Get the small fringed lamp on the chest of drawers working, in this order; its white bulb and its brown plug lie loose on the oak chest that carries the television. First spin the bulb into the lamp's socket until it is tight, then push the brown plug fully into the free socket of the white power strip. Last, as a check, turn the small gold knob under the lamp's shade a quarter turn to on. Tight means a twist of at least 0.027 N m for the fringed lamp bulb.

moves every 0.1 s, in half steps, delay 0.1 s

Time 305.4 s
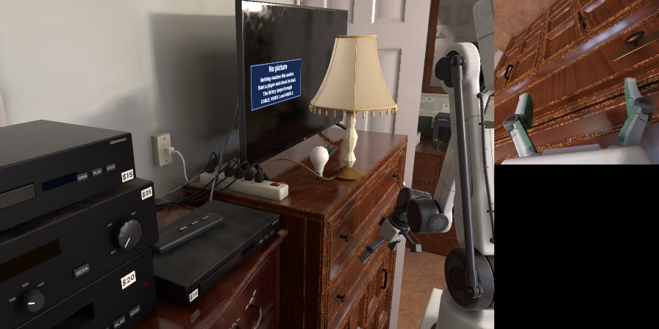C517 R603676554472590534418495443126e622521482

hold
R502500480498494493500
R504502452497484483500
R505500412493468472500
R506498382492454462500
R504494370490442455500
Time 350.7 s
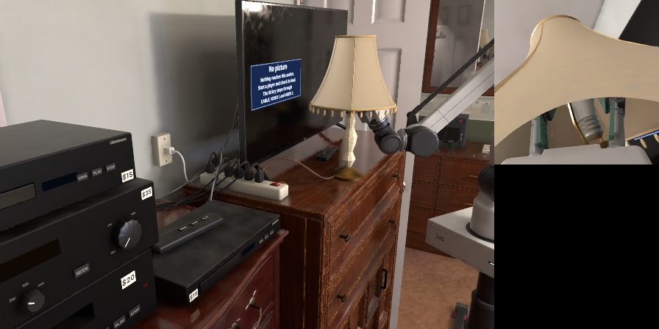C517 R580533572447416492452522585056e712513576

R500500500500552497500
R501500499499528499511
R501500499499510499500
hold
hold
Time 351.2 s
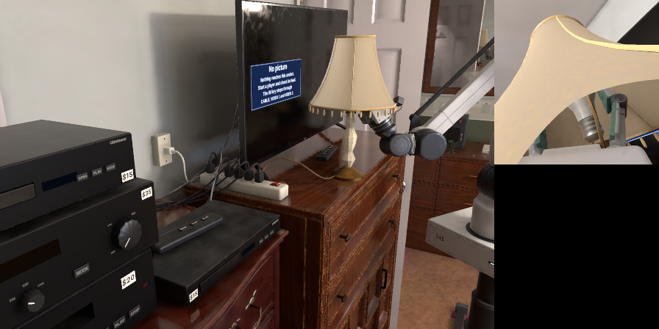C517 R580533571447416511485522596067e712513576

R500498500500498500500
R500498500500480500500
R499498501500460500500
R500498503500434500500
R500500503500418500500
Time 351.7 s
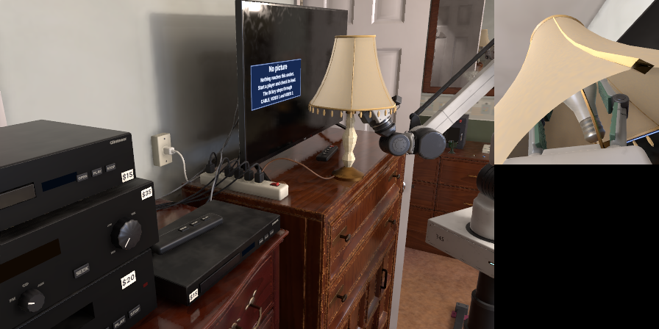C517 R580533571446416504473522594067e713513576

R500500500500408500500
R499502501500402500500
R497502500500408500500
R499502501501418499500
R500502500501444499500
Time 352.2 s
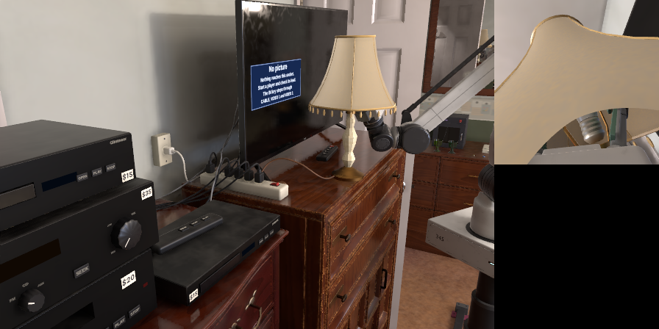C517 R580533572456416469419522555067e706513577

R500500500500468500486
R500500500500488500500
hold
hold
hold
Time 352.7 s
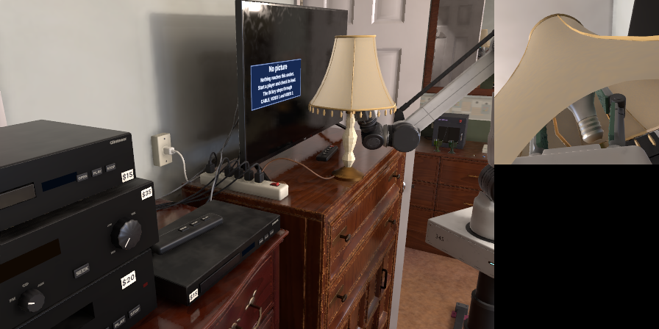C517 R580533572460416463413522543057e703513578

hold
R501500499500502500495
R501500499500518500500
R501500499500538500500
R503500500499564501500
R501500499500584500500
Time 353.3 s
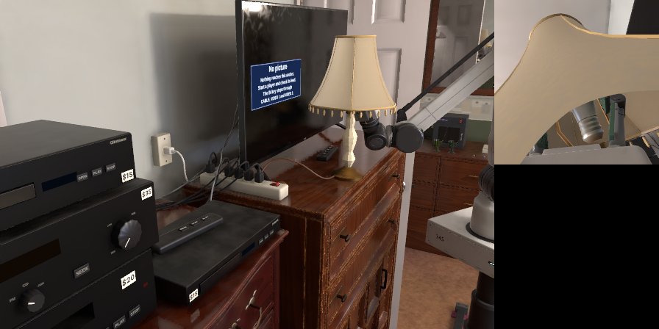C517 R580533572456416468419522554057e705513577

R501500499500594500500
R501500499500596500500
R500500497499590499500
R500502497500580497500
R500502497500558497500
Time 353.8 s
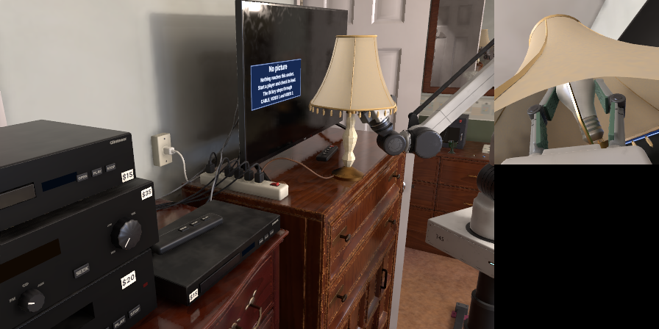C517 R580533572446416500466522592057e712513576

R499502499500532497510
R499502499499514499500
hold
hold
hold
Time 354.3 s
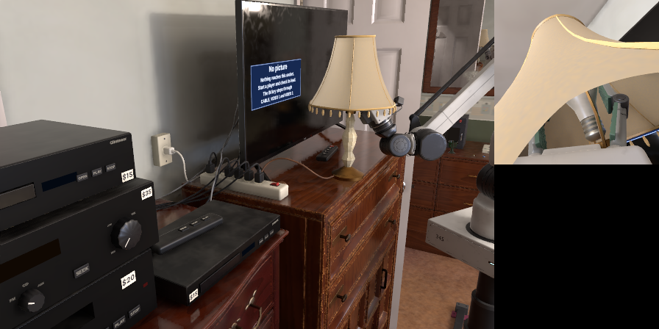C517 R580533571447416511486522596067e712513576

R500498500500484500500
R500498500500464500500
R500498503500438500500
R500500503500420500500
R500500503500408500500
